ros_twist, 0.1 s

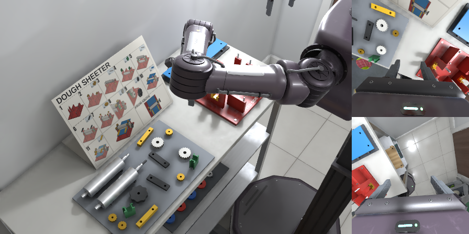R 446 -376 217, 0 0 -100, -33 -94 0, 110. L 439 207 170, 0 -1 -100, 38 -93 0, 56. Base. Camera -117 969 1206, 41 -48 -77, -77 -64 0

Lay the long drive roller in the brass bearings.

right_twist: {linear: {x: 0.000, y: 0.000, z: 0.000}, angular: {x: 0.00, y: 0.00, z: 0.00}}
right_gripper: {position: 0.110}
left_twist: {linear: {x: 0.009, y: 0.231, z: -0.020}, angular: {x: 0.10, y: -0.01, z: 0.67}}
left_gripper: {position: 0.056}
cmd_vel: {linear: {x: 0.000, y: 0.000}, angular: {z: 0.00}}
